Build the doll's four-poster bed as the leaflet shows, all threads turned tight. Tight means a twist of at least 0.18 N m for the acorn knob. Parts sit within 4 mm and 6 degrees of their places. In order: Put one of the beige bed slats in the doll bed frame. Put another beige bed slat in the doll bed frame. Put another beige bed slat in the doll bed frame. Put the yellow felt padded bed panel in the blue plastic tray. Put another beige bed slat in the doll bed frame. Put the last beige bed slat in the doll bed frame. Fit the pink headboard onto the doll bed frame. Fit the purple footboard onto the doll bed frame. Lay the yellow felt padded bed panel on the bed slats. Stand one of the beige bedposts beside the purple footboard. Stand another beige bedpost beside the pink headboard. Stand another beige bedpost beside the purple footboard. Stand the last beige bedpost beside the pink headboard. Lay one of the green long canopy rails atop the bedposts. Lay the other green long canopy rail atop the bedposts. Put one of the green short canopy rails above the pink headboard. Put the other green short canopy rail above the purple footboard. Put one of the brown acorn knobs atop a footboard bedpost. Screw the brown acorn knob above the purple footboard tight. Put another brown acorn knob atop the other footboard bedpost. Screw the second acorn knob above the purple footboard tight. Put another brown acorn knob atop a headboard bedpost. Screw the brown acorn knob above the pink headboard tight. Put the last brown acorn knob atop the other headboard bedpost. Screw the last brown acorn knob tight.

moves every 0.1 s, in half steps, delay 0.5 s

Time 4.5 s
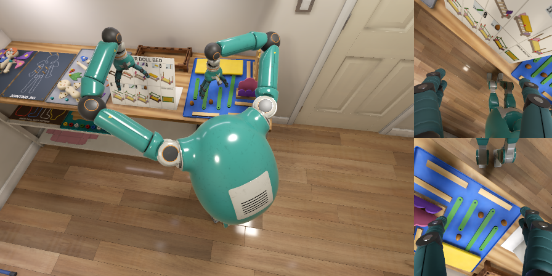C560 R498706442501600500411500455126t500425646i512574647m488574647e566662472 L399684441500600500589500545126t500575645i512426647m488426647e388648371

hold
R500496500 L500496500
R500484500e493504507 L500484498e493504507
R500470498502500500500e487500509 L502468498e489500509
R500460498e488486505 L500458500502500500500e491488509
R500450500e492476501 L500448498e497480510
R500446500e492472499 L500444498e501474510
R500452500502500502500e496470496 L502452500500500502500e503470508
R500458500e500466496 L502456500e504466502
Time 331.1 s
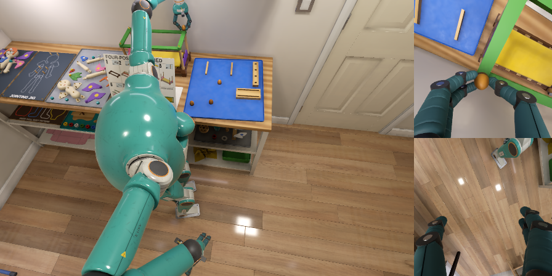C560 R479741256500600500549500587126t500425646i512574647m488574647e441621235 L452695566500600500400500499016t500517644i512483645m488483646e418632500

L501498501500614500500
L501498501500614500500t500484493i500512496
L501500501501614499500t500485494i500511496m500513495
L503500500501614499500t500486494i500510496
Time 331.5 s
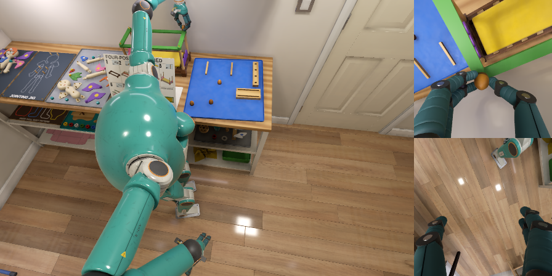C560 R479741256500600500549500587126t500425646i512574647m488574647e441621235 L452695567500600500441500581016t500517644i512483646m488484646e418634500

L503498500501614499500
L504500498501612499500m500512495
L504500498500604500500
L501498499501566501500
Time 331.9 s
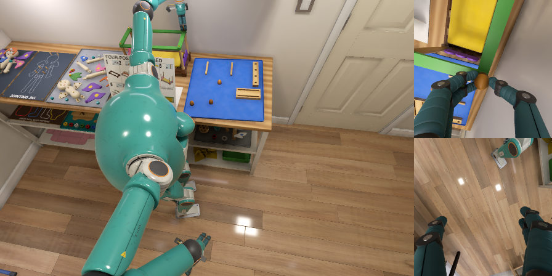C560 R479741256500600500549500587126t500425646i512574647m488574647e441621235 L452695567500600500511500599016t500517644i512483646m488484646e419635500

L500498500500526500500
Lt500484493i500511496m500514495
Li500512496
hold
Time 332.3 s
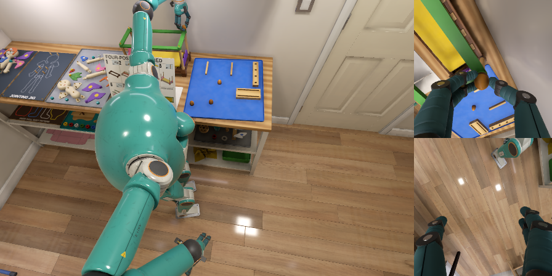C560 R479741256500600500549500587126t500425646i512574647m488574647e441621235 L453695567500600500580500560017t500517644i512483646m488484646e419635501

hold
hold
hold
hold
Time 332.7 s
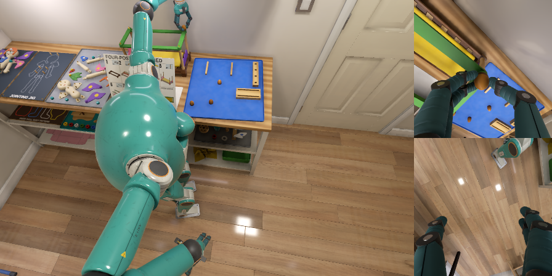C560 R479741256500600500549500587126t500425646i512574647m488574647e441621235 L453695567500600500586500550016t500517644i512483646m488484646e419635501

L500498500500494500500t500492497i500506498m500507498
L499498499500482500500t500501500i500501500m500501500
L499498499500446500500t500502500i500499500m500499500
L497498500500408500500t500502500i500497500m500497500
L497500500500390500500t500502500i500496500m500496500
L497500500500386500500
L497500500499386501500
L499500499499386501500t500501500i500498500m500498500
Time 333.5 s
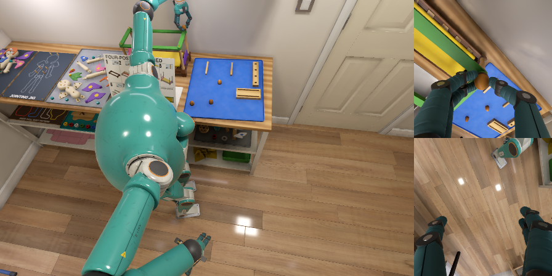C560 R479741256500600500549500587126t500425646i512574647m488574647e441621235 L453695567500600500580500560019t500519645i512483646m488483647e419635500

L499502499500386500500t500502500
L499500499500386500500
L500498497499386501500i500499500m500499500
L500500497499386501500t500501500
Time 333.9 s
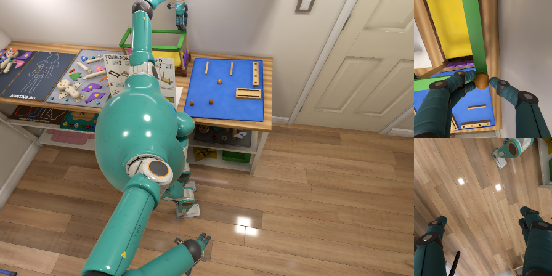C560 R479741256500600500549500587126t500425646i512574647m488574647e441621235 L452694567500600501512499599025t500521645i512480646m488479647e418634500

L499500499500386500500
L499500499500386500500
L501500499500386500500
L503500497500386500500
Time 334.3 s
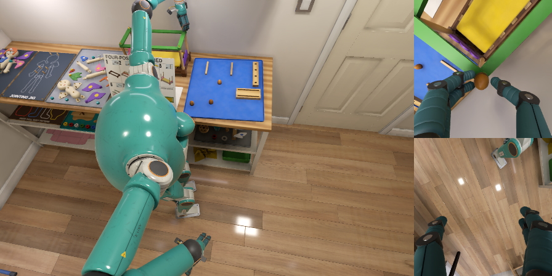C560 R479741256500600500549500587126t500425646i512574647m488574647e441621235 L452694567500600500433499574028t500523645i512478646m488478647e418633500

L501500499500386500500
L501500499499394499500
L501500499499434499500
L500498500500476500500
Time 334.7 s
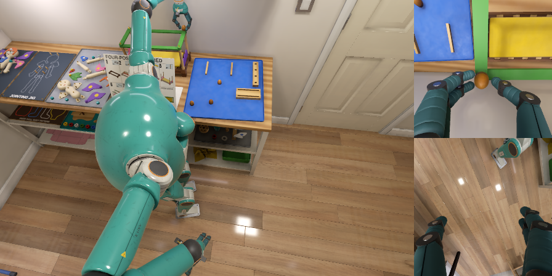C560 R479741256500600500549500587126t500425646i512574647m488574647e441621235 L452694566500600500400500499029t500524645i512478646m488477647e418632499

hold
hold
hold
hold
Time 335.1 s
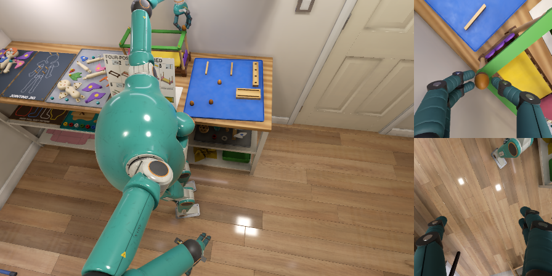C560 R479741256500600500549500587126t500425646i512574647m488574647e441621235 L452695566500600500430500429029t500524645i512478646m488477647e418631499

L500502500
hold
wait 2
Lt500496501i500504501m500505500
L500500500500502500500
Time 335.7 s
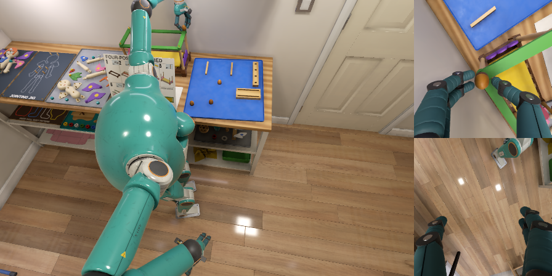C560 R479741256500600500549500587126t500425646i512574647m488574647e441621235 L452694566500600501433500426029t500524645i512478646m488477647e418631499

L499500501500508500500t500496500i500504500m500505500
L497500500500520500500t500496499i500503499m500503499
L497500500500556500500t500488496i500509497m500509497
L499500501500592500500t500482493i500514495m500514495
L499500501500610500500t500481491i500515494m500515494
L499500501500614500500t500483492i500513495
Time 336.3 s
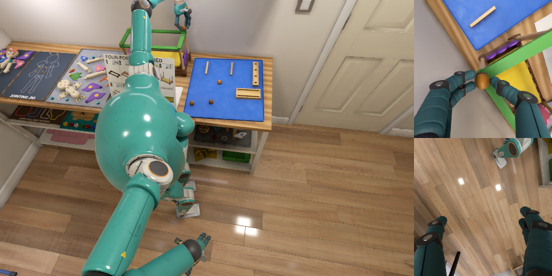C560 R479741256500600500549500587126t500425646i512574647m488574647e441621235 L452695566500600501431500427022t500520646i512481647m488481647e418631499

L500500503501614499500t500484493m500514495
L500498503501612499500t500485494i500512496
L500498503500612500500
L500500503500614500500
